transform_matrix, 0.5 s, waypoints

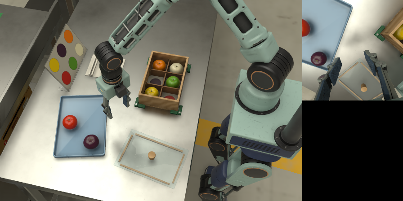R 495 122 127, -1 0 -100, -56 -83 0, 64. Base. Camera 200 723 1174, 15 -53 -84, -96 -27 0
matrix: 0.829 -0.559 -0.012 0.495 -0.559 -0.829 0.003 0.122 -0.012 0.004 -1.000 0.127; gripper: 0.064
base: 0.000 0.000 0.000

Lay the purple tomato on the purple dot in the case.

matrix: 0.866 -0.500 -0.006 0.561 -0.500 -0.866 0.003 0.224 -0.006 0.000 -1.000 0.112
